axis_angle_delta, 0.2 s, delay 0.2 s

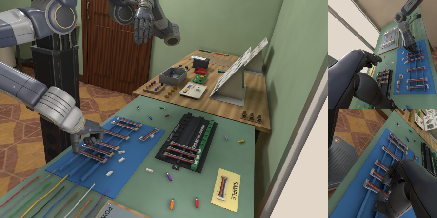R 256 -318 30, 0 2 -100, 2 100 2, 9, tips 17 30 107, 18 64 108, 6 43 74, -10 40 66, -22 39 60. L 248 39 319, 10 -24 -97, -37 89 -26, 96, tips 15 12 123, 21 -106 124, 4 -106 125, -13 -107 122, -28 -104 102. Base. Camera 633 -815 490, -24 87 -44, 94 33 12

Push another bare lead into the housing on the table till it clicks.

right position: -0.3 0.0 -0.3; rotation: 0.02 0.77 -0.64 0.3; gripper: 0.9; thumb: 0.0 0.1 0.0; index: 0.0 0.0 0.0; middle: 0.0 0.0 0.0; ring: 0.0 0.0 0.0; little: 0.0 0.0 0.0
left position: 0.0 0.0 0.0
base: 0.0 0.0 0.0
